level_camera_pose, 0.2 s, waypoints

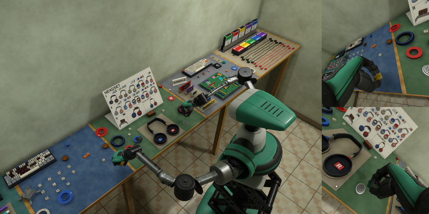R 176 1350 1323, 0 100 0, -78 0 62, 12, tips 15 29 125, 24 57 125, 7 57 126, -10 42 61, -22 40 55. L -233 1326 896, 0 100 1, 92 1 -38, 19, tips 15 -29 124, 24 -63 126, 6 -63 125, -10 -41 61, -21 -40 55. Base. Camera 1426, 0 70 72, 100 0 0
R544837581500600500422500562012t500500500i500500500m500500500r500500500l500500500 L442832474500600501592501462019t500500500i500500500m500500500r500500500l500500500 B500500500

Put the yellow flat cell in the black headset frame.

R534837571500600500422500563000t501506498i499496499m500497500r500499501l501500501 L442832474499600500592501462004t501495499i499504499m500502499
